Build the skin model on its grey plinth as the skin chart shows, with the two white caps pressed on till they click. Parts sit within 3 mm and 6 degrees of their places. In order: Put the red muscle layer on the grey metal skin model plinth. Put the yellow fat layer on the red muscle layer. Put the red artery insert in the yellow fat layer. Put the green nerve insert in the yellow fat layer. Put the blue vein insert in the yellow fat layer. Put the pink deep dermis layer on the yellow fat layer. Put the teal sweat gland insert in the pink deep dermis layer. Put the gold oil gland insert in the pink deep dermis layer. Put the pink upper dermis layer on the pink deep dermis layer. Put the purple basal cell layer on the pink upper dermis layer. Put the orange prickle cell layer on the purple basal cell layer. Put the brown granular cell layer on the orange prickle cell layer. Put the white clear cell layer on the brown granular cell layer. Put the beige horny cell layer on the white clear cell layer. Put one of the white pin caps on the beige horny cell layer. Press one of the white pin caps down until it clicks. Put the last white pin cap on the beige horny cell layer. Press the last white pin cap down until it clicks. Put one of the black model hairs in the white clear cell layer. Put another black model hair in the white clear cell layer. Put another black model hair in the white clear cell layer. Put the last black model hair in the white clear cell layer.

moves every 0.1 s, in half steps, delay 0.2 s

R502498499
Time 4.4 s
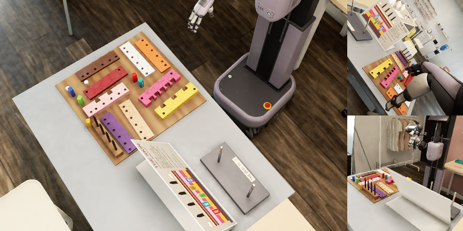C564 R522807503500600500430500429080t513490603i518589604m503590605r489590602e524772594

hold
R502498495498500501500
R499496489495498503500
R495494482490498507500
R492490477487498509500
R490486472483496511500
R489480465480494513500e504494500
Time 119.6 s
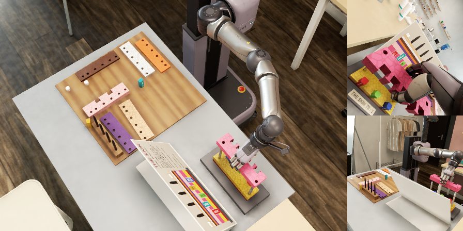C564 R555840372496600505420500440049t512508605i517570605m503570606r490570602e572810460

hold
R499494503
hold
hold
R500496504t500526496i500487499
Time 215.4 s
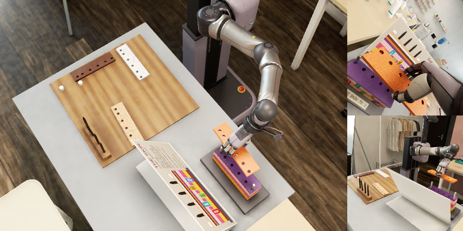C564 R549830381500600500417500445049t513508605i518571605m503571605r490570602e579809466

hold
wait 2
R500496504
R499496507
hold
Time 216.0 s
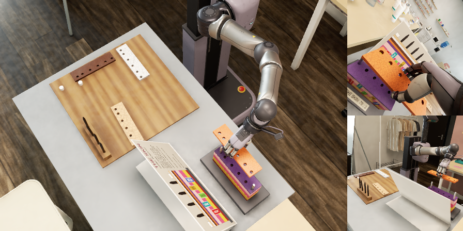C564 R550830380500600499419499442049t513508605i518571605m503571605r490570602e579808467

hold
hold
R515522481500498500500
R525546462500496500500
R525562462
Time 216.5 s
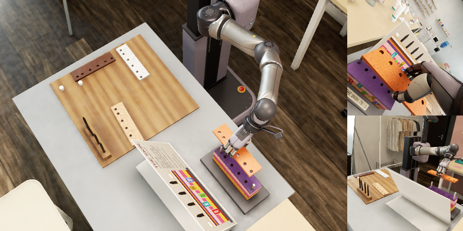C564 R550830380500600499419499442049t513508605i518571605m503571605r490570602e580808467

R516558478
R506536495
R502514504
hold
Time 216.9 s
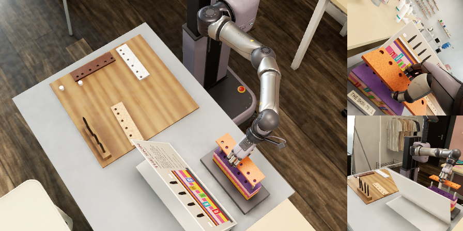C564 R553840374500600500420500441049t513508605i518571605m503571605r490570602e577812464

hold
R501498502
hold
hold
R501506502503496501500
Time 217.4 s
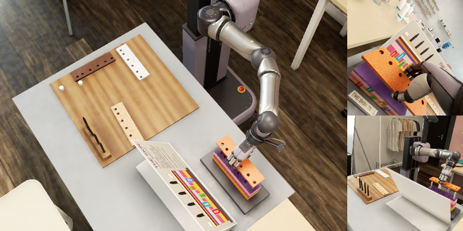C564 R553842374500600499420500440049t513508605i518571605m503571605r490570602e577813464

R500516500505494502500
R502520499
R500516500
R501512502
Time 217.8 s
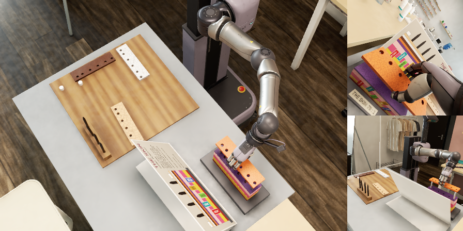C564 R553844374499600501421500439049t513508605i518571605m503571605r490570602e577813463

R500510504e502512499
Re501512497
hold
hold
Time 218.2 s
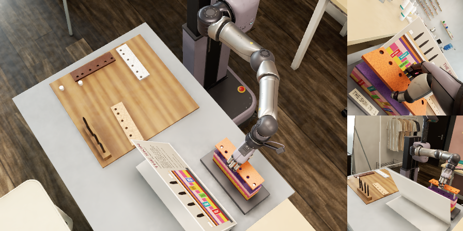C564 R553847374499600502421501438049t513508605i518571605m503571605r490570602e577815463

hold
R502510504
R501526502
R501544502
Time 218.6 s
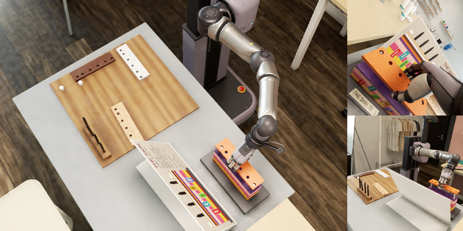C564 R553847374499600502421501438049t513508605i518571605m503571605r490570602e577816463

R501550502
R500544504
R500530504
R499514503
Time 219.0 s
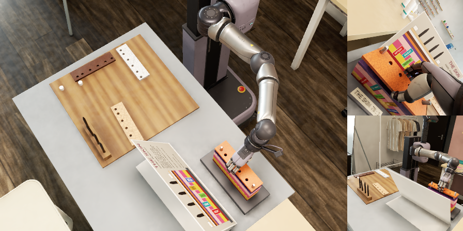C564 R554855374499600502421501438049t513508605i518571605m503571605r490570602e577819463

hold
hold
R502498504t500519498i500490500m500494499r500497500
Rt500507500i500497500m500498500r500499500
Rt500499500i500501500m500501500r500501500
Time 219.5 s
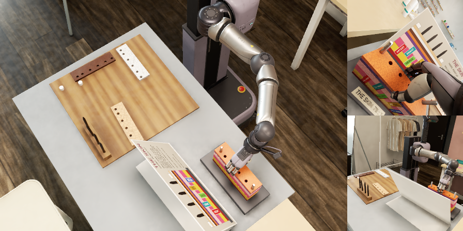C564 R553858374499600502421500438050t513508605i518571606m503571605r490570602e578821464

Rt500498500i500502500m500502500r500502500
Rt500497500i500503500m500503500r500504500
Rt500496500i500504500m500504500r500505500
Rt500494500i500506500m500506500r500505500
Rt499496500i500503500m500504500r500504500
Rr500502500
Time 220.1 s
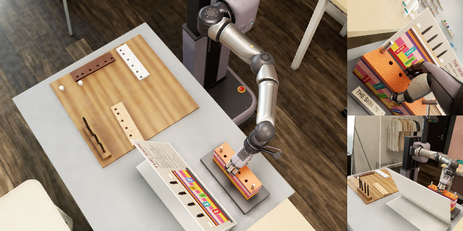C564 R554858374499600502421501438059t514504605i518575605m503575605r490575602e578821464

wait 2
R497466504t500501500
R493438508
R476424524498496501500e512470510
R454436542500490500500
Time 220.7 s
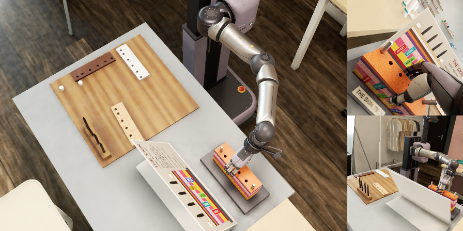C564 R554857374499600502421501438064t513500605i518577606m503578605r490578602e578820464

R436464558500480500500
R421490569500470500500
R412510578501466502500e533482541
R404518584501466502500e524482533
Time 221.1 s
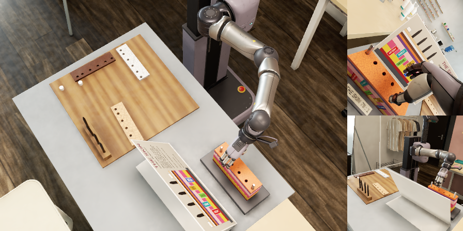C564 R547846379500600502425501434064t513501605i518577606m503578605r490578602e581815467

R401522586501468502500
R399522587498468501500
R399522587500468500500e489464497
R399520587501468502500e477468483
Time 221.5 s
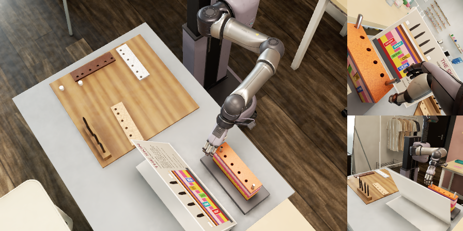C564 R531849393499600501440501420064t513501605i518577605m503578605r490578602e586811474

R399520587501468502500e465472468
R401522586501468502500e454470459
R401522586500466500500e438472447
R401520586500466500500e423476439
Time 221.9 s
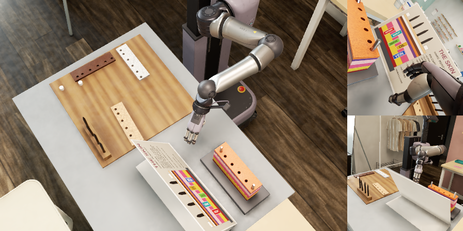C564 R513853408499600501457500410064t513501605i518577606m503578605r490578602e583804471

R401520586500466500500e407480434
R401520586501468502500e391484435
R401522586501468502500e377488438
R401522586501468502500e365494444
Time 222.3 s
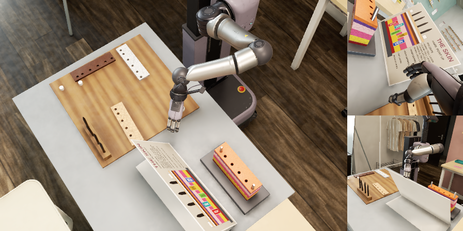C564 R495857423499600501476500403064t513501605i518577605m503578605r490578602e570800461

R401520586500466500500e353502453
R401522586500466500500e346508465
R401522586500468500500e345516480
R402522588500468500500e348520494
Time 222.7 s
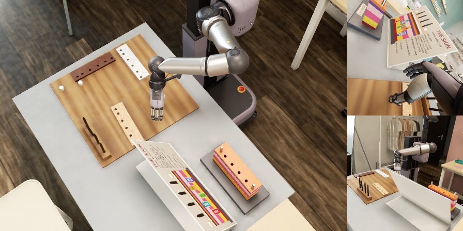C564 R478861438499600501495501400064t513501605i518577605m503578605r490578602e546798451

R402520588500468500500
R401520586500468500500e350512529
R402522585500468500500e357516541
R402522585500468500500e365518553
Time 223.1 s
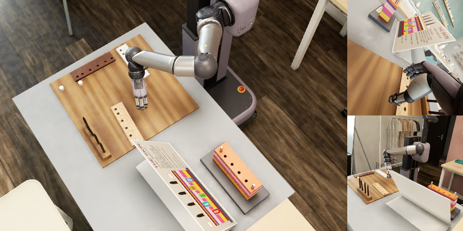C564 R460865453499600500516500401064t513501605i518577605m503578605r490578602e519802449

R403522587501468502500e373532560
R402522585501468502500e381540569
R404522584501468502500e392554575
R410522579500470500500e405568577
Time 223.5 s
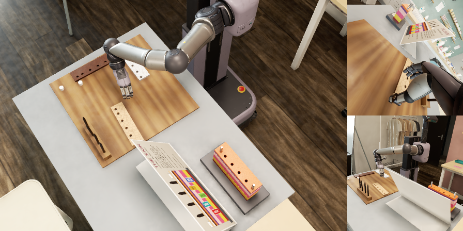C564 R442869468500600500535500406064t513501605i518577605m503578605r490578602e494805458

R431516563500476500500e429560567
R453510545501484502500
R478504523
hold
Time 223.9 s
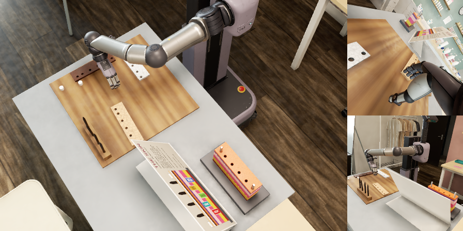C564 R426873482500600500552500415064t513501605i518577606m503578605r490578602e477815471

hold
R502498499498500501500
hold
hold
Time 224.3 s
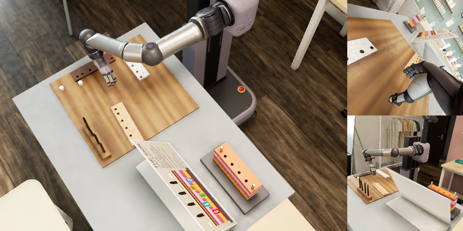C564 R423874485500600500555501416064t513501605i518577605m503578605r490578602e474818475

B499500500
B491499500
B477497499
B461496499
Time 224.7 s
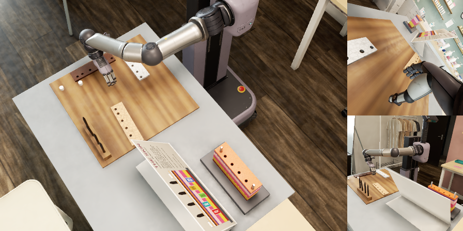C564 R422874486499600500555500416064t513501605i518577605m503578605r490578602e474818475

B450495499
B446494498
B449494498
B458496499
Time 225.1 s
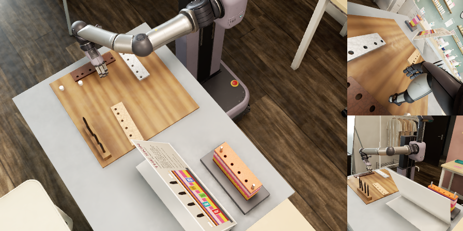C564 R411874499499600500554500416064t513501605i518577605m503578605r490578602e464818486

B473497499
B489499500
hold
hold
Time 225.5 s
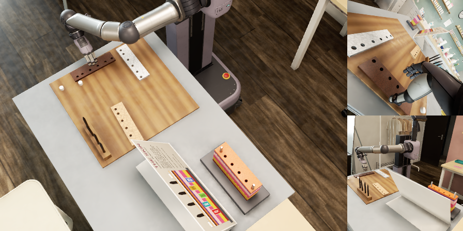C564 R399874512500600499554499416064t513501605i518577605m503578605r490578602e452818499

hold
hold
hold
hold
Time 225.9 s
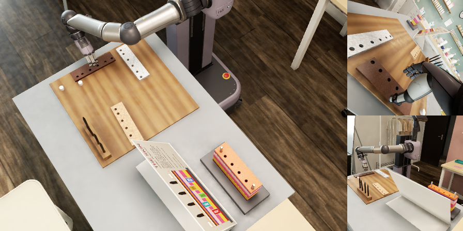C564 R401874511499600500554500416064t513501605i518577605m503578605r490578602e452818500

hold
hold
hold
R503512496
R503524494502498499500
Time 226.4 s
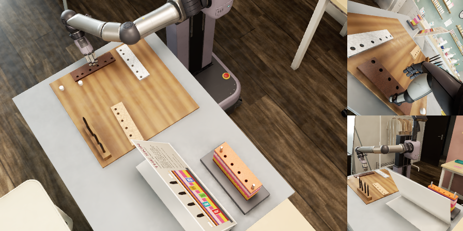C564 R400874511499600500554500416064t513501605i518577605m503578605r490578602e451818500

R503530494
R503526496
R502516499
hold
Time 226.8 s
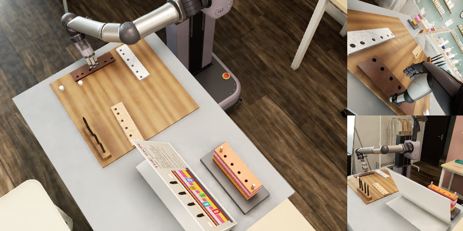C564 R400877510500600500555500416064t513501605i518577605m503578605r490578602e451819500

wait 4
R504498498
R505498497
hold
hold
